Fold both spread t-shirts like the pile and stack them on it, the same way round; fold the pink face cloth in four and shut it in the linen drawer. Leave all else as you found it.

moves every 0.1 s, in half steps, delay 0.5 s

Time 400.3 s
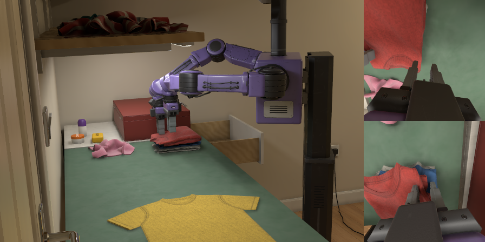C513 R470639799502600493475507597028e541541810 L484626759499600500525500403031e507560679

hold
hold
hold
hold
hold
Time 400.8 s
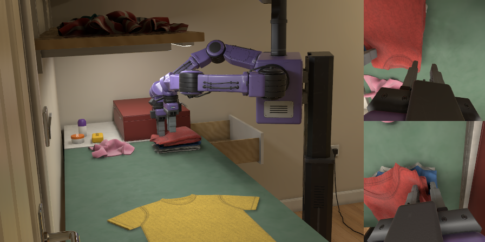C513 R470641799501600493475507597028e540543810 L484626759499600500525501403031e507560679

R501502506
R500502512
R500502518
R499500520
R499500520
R499502520
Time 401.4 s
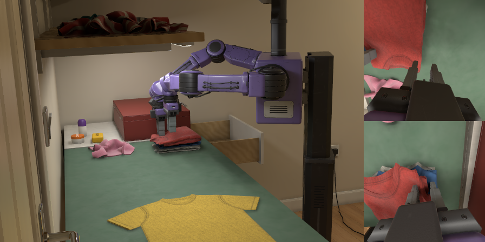C513 R470640800501600493475507597028e540542810 L484626759499600500525501403031e507560679

R497502520
R498502518
hold
R499500508
hold
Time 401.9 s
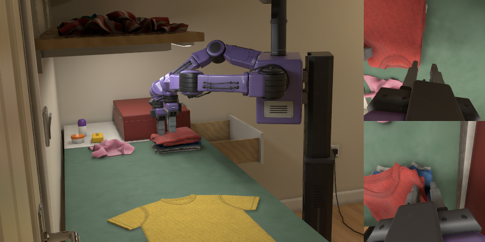C513 R470640803501600493475507597029e541543812 L484626759499600500525501403031e507560679

hold
hold
hold
R502466498 L494490485500496500505
R505432495502500500504 L486478470500492500511
